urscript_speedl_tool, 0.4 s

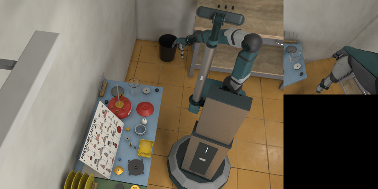R 237 1326 1301, -15 98 -8, -48 0 88, 72, tips 15 -12 123, 15 105 124, 6 44 74. Base. Camera 1763, 0 81 58, 100 0 0

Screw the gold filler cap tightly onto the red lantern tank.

speedl(in_tool([0.000, 0.000, 0.000, 0.00, 0.00, 0.00]), a=5)
rq_move(65)
set_thumb([0.000, 0.000, 0.000])
set_index([0.000, 0.000, 0.000])
set_middle([0.000, 0.000, 0.000])
set_base([-0.039, 0.000, -0.012])
